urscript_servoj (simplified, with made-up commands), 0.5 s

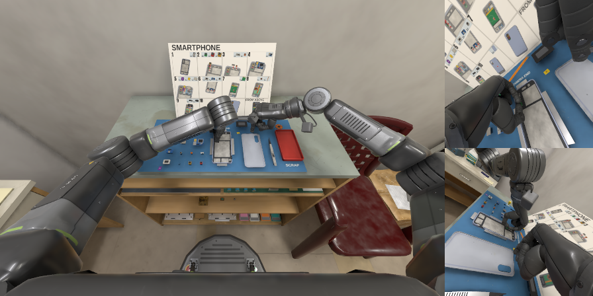R joints 65 49 -64 93 111 -51 -49, 505 -120 66, 9 33 -94, 24 91 34, 0, tips 21 45 80, 17 48 125, 6 44 75, -10 40 66, -23 39 60. L joints 66 12 -70 92 30 -102 67, 509 24 13, -11 15 -98, -99 -10 9, 0, tips 16 -36 106, 20 -52 107, 7 -44 66, -10 -42 58, -21 -41 53. Torso joints 292. Base. Head 0 50. Camera 89 -2 495, 61 0 -79, 0 -100 0
right: servoj([1.1372, 0.8496, -1.1224, 1.6185, 1.9451, -0.8933, -0.8476])
right: rq_move(255)
right: set_thumb([0.021, 0.045, 0.080])
right: set_index([0.017, 0.048, 0.125])
right: set_middle([0.006, 0.044, 0.075])
right: set_ring([-0.010, 0.040, 0.066])
right: set_little([-0.023, 0.039, 0.060])
left: servoj([1.1546, 0.2154, -1.2202, 1.6086, 0.5284, -1.7885, 1.1649])
left: rq_move(255)
left: set_thumb([0.016, -0.036, 0.106])
left: set_index([0.020, -0.052, 0.107])
left: set_middle([0.007, -0.044, 0.066])
left: set_ring([-0.010, -0.042, 0.058])
left: set_little([-0.021, -0.041, 0.053])
set_torso([0.292])
set_base([0.000, 0.000, 0.0000])
set_head([-0.0017, 0.8744])

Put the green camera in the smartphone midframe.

right: servoj([1.1378, 0.8510, -1.1227, 1.6215, 1.9441, -0.8924, -0.8455])
right: set_index([0.018, 0.048, 0.125])
right: set_middle([0.006, 0.043, 0.075])
right: set_little([-0.022, 0.038, 0.060])
left: servoj([1.1525, 0.2157, -1.2224, 1.6088, 0.5267, -1.7873, 1.1666])
left: rq_move(237)
left: set_thumb([0.016, -0.029, 0.107])
left: set_index([0.019, -0.059, 0.107])
left: set_middle([0.007, -0.045, 0.067])
left: set_ring([-0.010, -0.042, 0.059])
left: set_little([-0.021, -0.040, 0.053])
set_head([-0.0039, 0.8723])
